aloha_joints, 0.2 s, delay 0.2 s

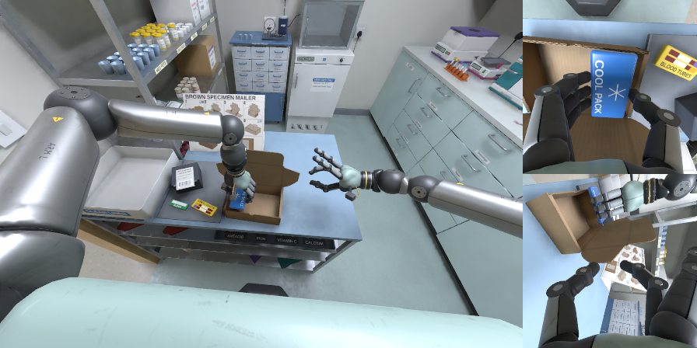R joints 72 69 -103 104 -4 37 67, 525 -155 1042, 20 94 -28, 20 24 95, 30, tips 0 -25 145, 23 103 129, 0 23 147, -23 103 129. L joints 94 27 -110 104 -73 -1 73, 487 120 954, 0 2 -100, 6 100 2, 53, tips 0 37 145, 23 -34 147, 0 -35 146, -23 -35 146. Torso joints 828. Base. Head 5 52. Camera 131 5 1548, 62 5 -79, 8 -100 0
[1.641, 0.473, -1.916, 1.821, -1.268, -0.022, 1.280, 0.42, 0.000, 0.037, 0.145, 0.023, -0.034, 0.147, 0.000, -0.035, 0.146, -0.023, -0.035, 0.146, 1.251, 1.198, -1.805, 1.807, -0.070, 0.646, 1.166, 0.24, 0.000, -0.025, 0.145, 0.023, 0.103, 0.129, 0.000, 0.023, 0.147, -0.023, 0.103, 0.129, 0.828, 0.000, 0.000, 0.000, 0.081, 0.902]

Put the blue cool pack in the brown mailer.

[1.659, 0.323, -1.961, 1.744, -1.206, 0.014, 1.343, 0.30, 0.000, 0.025, 0.143, 0.023, -0.028, 0.146, 0.000, -0.028, 0.146, -0.023, -0.029, 0.146, 1.248, 1.194, -1.807, 1.806, -0.068, 0.641, 1.163, 0.24, 0.000, -0.025, 0.145, 0.023, 0.103, 0.128, 0.000, 0.023, 0.147, -0.023, 0.103, 0.129, 0.830, 0.000, 0.000, 0.000, 0.078, 0.900]
